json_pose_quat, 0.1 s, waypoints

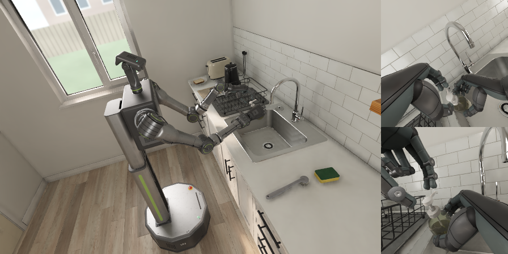R 855 99 980, 42 71 -56, 87 -14 48, 54, tips 19 13 148, 25 85 149, 5 85 149, -15 77 144, -33 81 130. L 800 122 1078, 42 -14 -90, -88 20 -44, 43, tips 18 -25 148, 28 -86 149, 7 -86 149, -12 -48 78, -26 -47 71. Camera 215 -1166 1880, 7 82 -57, 96 -21 -19
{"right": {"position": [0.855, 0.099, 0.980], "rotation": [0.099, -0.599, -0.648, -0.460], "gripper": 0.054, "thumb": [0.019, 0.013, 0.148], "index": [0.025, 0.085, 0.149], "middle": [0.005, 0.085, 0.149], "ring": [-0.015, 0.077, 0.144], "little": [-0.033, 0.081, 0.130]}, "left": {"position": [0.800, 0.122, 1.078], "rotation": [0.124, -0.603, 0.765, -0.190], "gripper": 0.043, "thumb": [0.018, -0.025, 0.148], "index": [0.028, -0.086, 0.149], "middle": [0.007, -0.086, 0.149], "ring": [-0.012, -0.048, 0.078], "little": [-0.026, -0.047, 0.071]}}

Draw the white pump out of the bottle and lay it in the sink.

{"right": {"position": [0.854, 0.100, 0.980], "rotation": [0.099, -0.599, -0.648, -0.461], "gripper": 0.039, "thumb": [0.020, 0.048, 0.141], "index": [0.024, 0.067, 0.145], "middle": [0.005, 0.072, 0.145], "ring": [-0.015, 0.074, 0.143]}, "left": {"position": [0.799, 0.122, 1.079], "rotation": [0.165, -0.406, 0.884, -0.164], "index": [0.028, -0.087, 0.149], "little": [-0.026, -0.047, 0.070]}}
